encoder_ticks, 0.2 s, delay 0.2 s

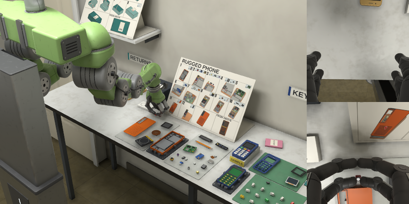R joints -25 40 19 23 151 86 -90, 640 42 24, 17 0 -99, 0 -100 0, 0, tips 18 -8 129, 18 6 129, -18 11 131, -18 -10 131. L joints 19 0 78 27 131 132 -158, 532 358 164, 0 0 -100, 0 -100 0, 126, tips 18 74 147, 18 -74 147, -18 -74 147, -18 74 147. Torso joints 778. Base. Camera -617 -1088 1077, 63 59 -50, 66 -75 -3
1767,2500,2260,2312,3766,3027,1029,0,18,-8,129,18,6,129,-18,11,131,-18,-10,131,2269,2047,2938,2352,3543,3555,250,126,18,74,147,18,-74,147,-18,-74,147,-18,74,147,778,0,0,2048

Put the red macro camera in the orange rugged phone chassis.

1819,2221,2486,2489,3685,3228,1258,0,18,-7,130,18,5,129,-18,7,129,-18,-6,129,2270,2048,2937,2352,3543,3554,250,126,18,74,147,18,-74,147,-18,-74,147,-18,74,147,778,0,0,2048
